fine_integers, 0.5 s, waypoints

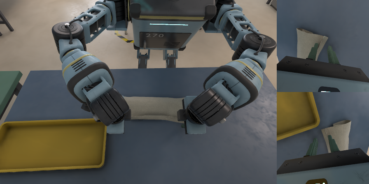R 588 -192 36, -30 0 -95, -95 -4 30, 35. L 582 44 37, -30 -1 -95, 95 3 -30, 32. Base. Camera 840 -121 557, -59 -1 -81, -3 100 1
58830,-19157,3610,21010,-20166,-3236,3505,58220,4361,3662,-20251,-20968,3197,3226,0,0,0

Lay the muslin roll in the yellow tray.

55344,-13999,6536,21966,-21221,-1469,5910,55185,11815,8797,-21260,-22008,1217,8127,-11,13,0
